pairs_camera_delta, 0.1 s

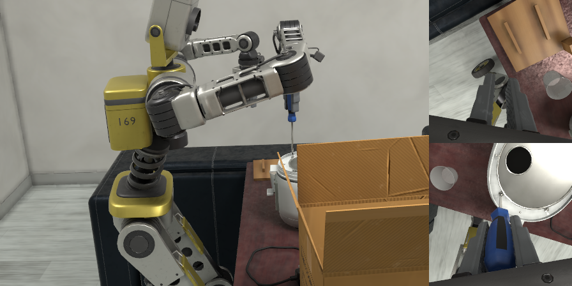R 216 -103 1736, 7 94 34, 45 27 -85, 24. L 122 -134 2088, 6 94 33, 71 19 -67, 15. Base. Camera 817, -7 -94 -33

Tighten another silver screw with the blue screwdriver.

R: position x=+2 y=+6 z=-2 rotation rx=+2.5 ry=+22.5 rz=+8.5 grip=-24 | L: position x=+0 y=+0 z=+0
